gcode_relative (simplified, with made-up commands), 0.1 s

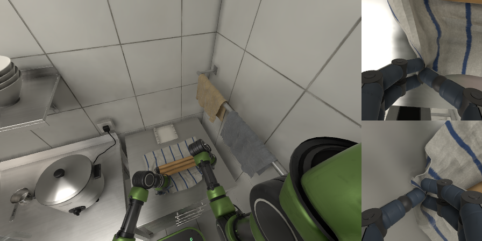R 412 -293 321, 2 4 -100, 45 89 5, 0, tips 0 -5 142, 12 7 145, -12 6 145. L 378 -30 326, 1 0 -100, -1 -100 0, 0, tips 0 6 142, 12 -6 144, -12 -7 145. Base. Head -20 48. Camera 107 -28 1183, 63 -23 -74, -34 -94 0

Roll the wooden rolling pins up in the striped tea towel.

T1 G91 G1 X0.3 Y0.1 Z0.3
T2 G91 G1 X0.0 Y0.4 Z0.5
